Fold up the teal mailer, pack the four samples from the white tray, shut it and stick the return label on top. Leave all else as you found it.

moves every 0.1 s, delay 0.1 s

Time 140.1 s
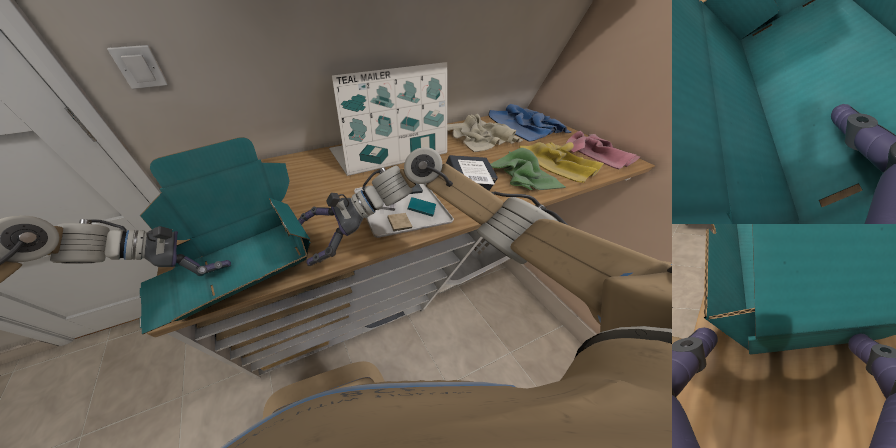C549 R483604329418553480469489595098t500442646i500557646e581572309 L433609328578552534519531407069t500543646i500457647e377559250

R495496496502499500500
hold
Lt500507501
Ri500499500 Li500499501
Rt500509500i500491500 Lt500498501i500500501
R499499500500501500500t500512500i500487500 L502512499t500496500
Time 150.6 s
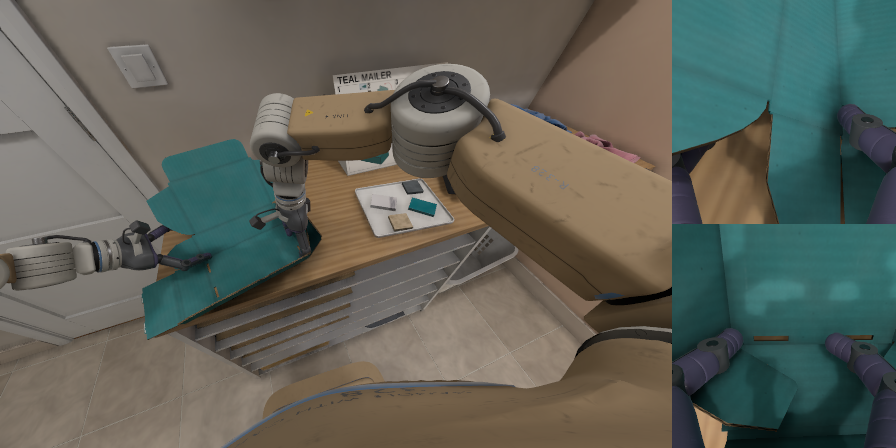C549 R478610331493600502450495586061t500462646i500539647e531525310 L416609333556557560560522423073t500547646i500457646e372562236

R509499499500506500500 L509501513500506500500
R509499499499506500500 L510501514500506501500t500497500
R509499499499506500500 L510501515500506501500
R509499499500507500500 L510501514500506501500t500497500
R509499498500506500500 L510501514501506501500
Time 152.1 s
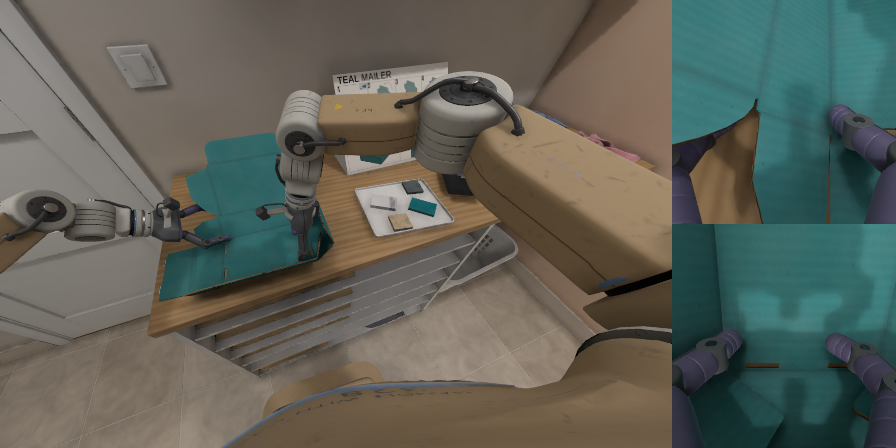C549 R476609330480598498472496596062t500461646i500539647e540528315 L426610346568558545541521411066t500540646i500457646e385556260

R479501497494502516500 Lt500504500
R480501497494503516500 Lt500505500
R480501497494503515500
R486503498495502512500 L502501498t500506501
R491506498497501508500
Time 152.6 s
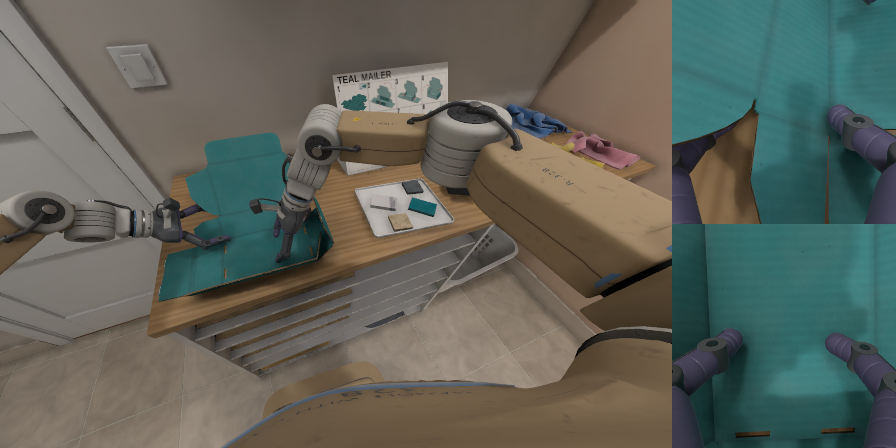C549 R465610329456589490477500597061t500461646i500539647e546537317 L426610345568557545541521411066t500540646i500457646e385556259

R495509498499501505500 Lt500507501
R498510498500500503500
R500510498 Lt500508500
R500509498500500500500
Lt500508500
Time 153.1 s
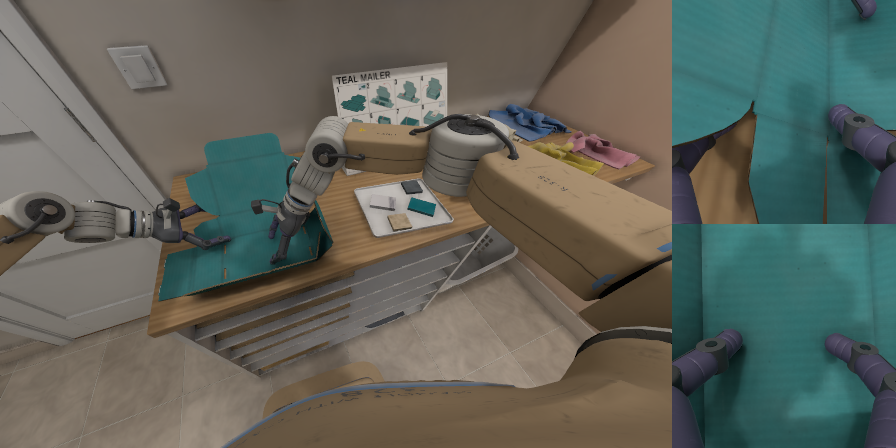C549 R463612330450586488477500597061t500461645i500538646e547540318 L426610346568557545541521411068t500542646i500457646e385556260

Ri500500501
R500509497t500501501 L502501498499500499500
Ri500500502 L506496496495499495500t500508500
L511490495491497491500
L513484495490496488500t500501500
L513484493489497488500t500496500
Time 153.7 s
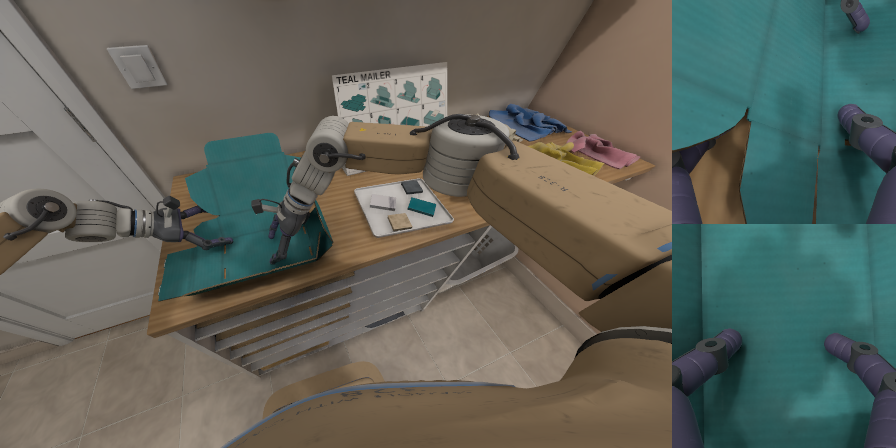C549 R463611330450586489477500597061t500461646i500538646e547540318 L429608345572555542545510411075t500549646i500457646e386556261

L511487490491499490500t500495500
Rt500502501 L509491487494501493500t500496500
L508497483498504497500
L507502480502506501500i500500501
Rt500502501 L505506480507507505500i500501501
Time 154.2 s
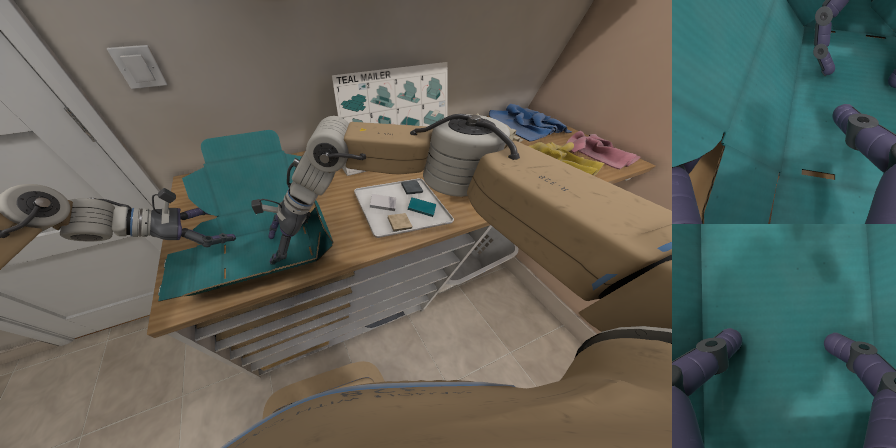C549 R463611330450586489477500597061t500461646i500538646e547540318 L434604339579550536544494410072t500544646i500456646e384557259

Ri500501502 L504508480510509507500
L503510484510511508500i500504500
L503513488508513508500i500505500
L503512492508512508500i500506500
L502511494510511508500i500508500
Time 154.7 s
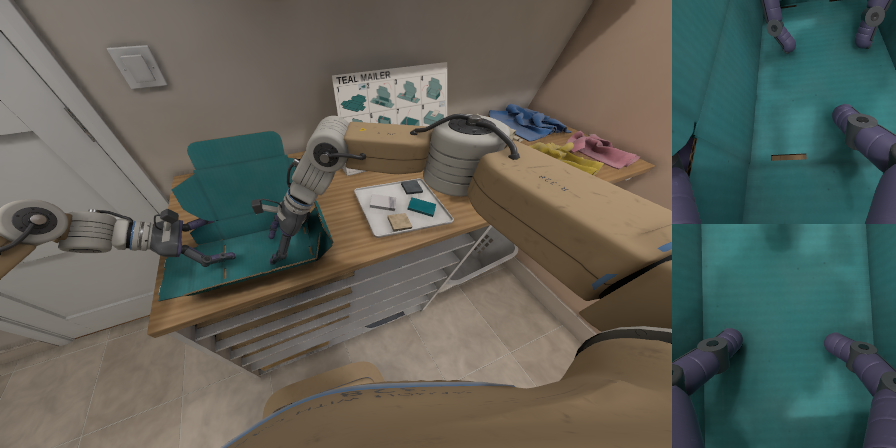C549 R463611330450586489477500597060t500461646i500538647e547540318 L435609331578555530527514405076t500544646i500451647e382558256

L501511495511510508500i500510500
L499512496511508508500t500497500i500508500
Ri500501501 L497514497508505506500t500489499i500520499
Lt500481497i500534495
Lt500480497i500539494
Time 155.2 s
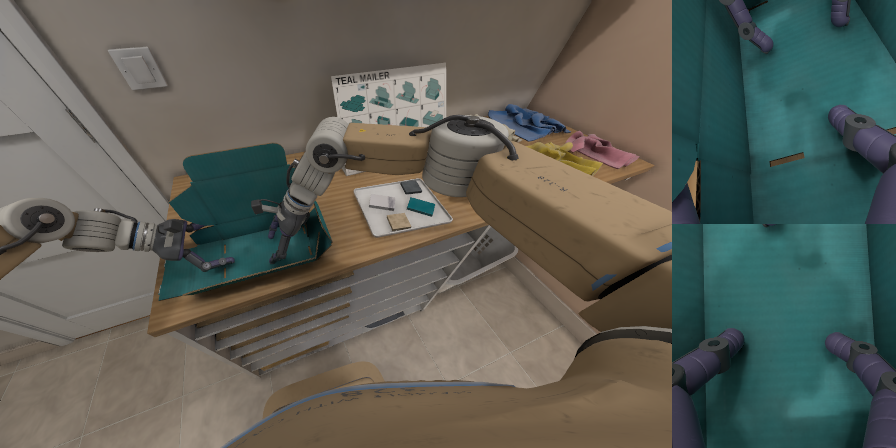C549 R462611330450586489478499597060t500462646i500539647e546540318 L435610331577557528513529405073t500538645i500449646e381557258

Li500537494
R500507497t500495500i500506500 Lt500502502i500524498
R502492496t500482500i500522500 Lt500511504i500514499
R505473495t500473499i500532499 L500508494500500502500t500514504i500510500
R510455496501501501500i500526498 Lt500515504i500507500
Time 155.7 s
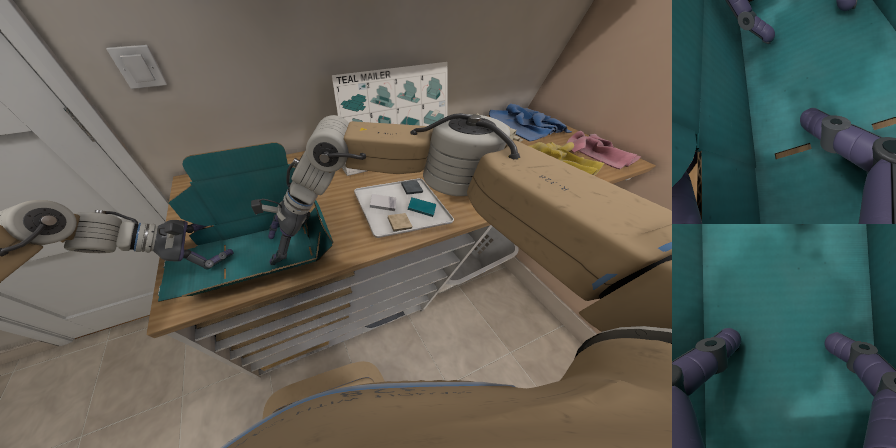C549 R464607329451586489478500597095t500444647i500556648e549538318 L435611331576557530512533406048t500520642i500456646e382558255

R518450496501501502500t500492499i500508499e524474507 Lt500516504i500505500
R524451497500500503500t500501500i500497500e530475507 Lt500518504i500504500
R527453497500500504500 Li500504500
R532458498501501506500 Li500503500
R538465499501502508500 Lt500519504
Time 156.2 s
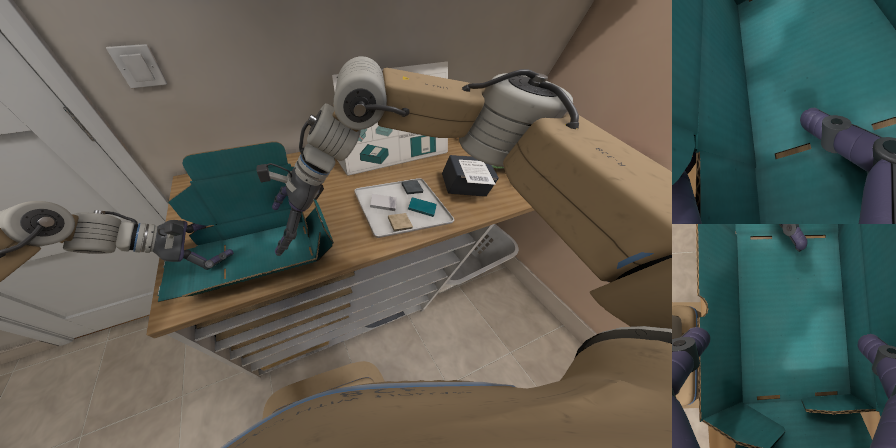C549 R473585328446584491479497598109t500438646i500562647e566527320 L435611331576558530512533406050t500520641i500454646e381558255

R546479502502503510500 Li500503500
R552492503502503512500
R554500503502503514500e575521481
R552503503502503514500e571521472 Lt500519505i500503500
R546515502503503514500
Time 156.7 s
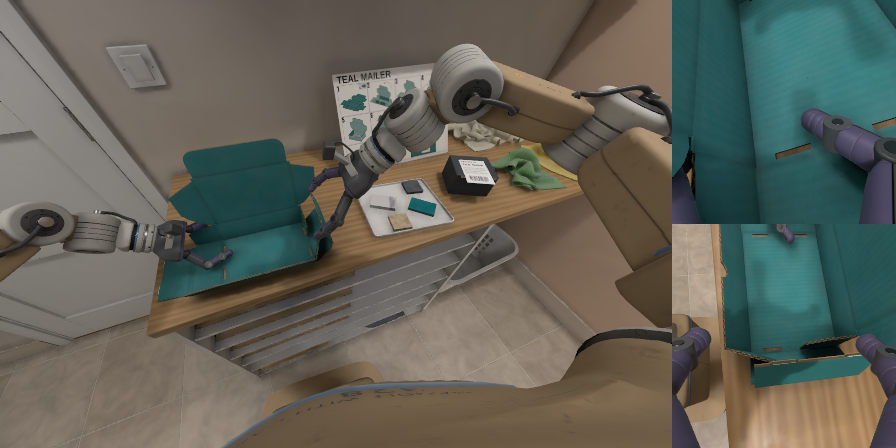C549 R497578329429571499487488598108t500438646i500562647e602535312 L435611331576558530512533406051t500521641i500453646e381558255

R538529501503503515500
R524541498503504514500
R510546494503506512500
R494537490503509511500
R483524488503513511500
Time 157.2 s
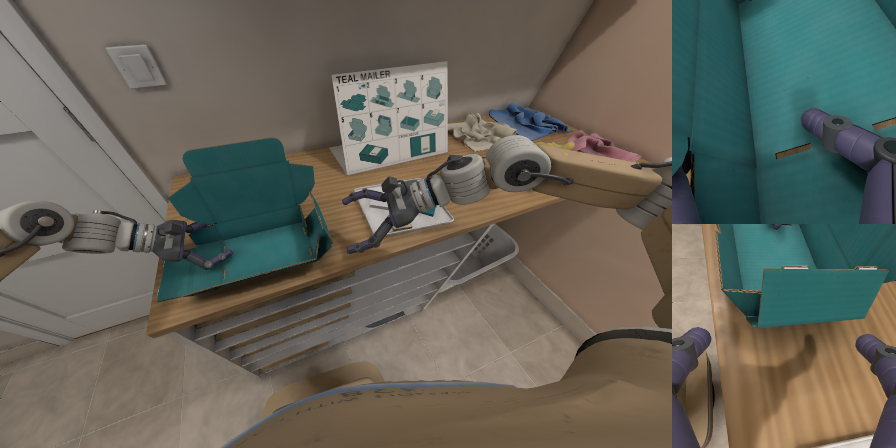C549 R510595329415553509499481598108t500438646i500562647e619550297 L435611331576558530512533406051t500521641i500453646e381558255

R477512487502516510500
R477506488502518508500
R478502490501519506500
R480500493499518504500e482527501
R485499501496513502500e482515507
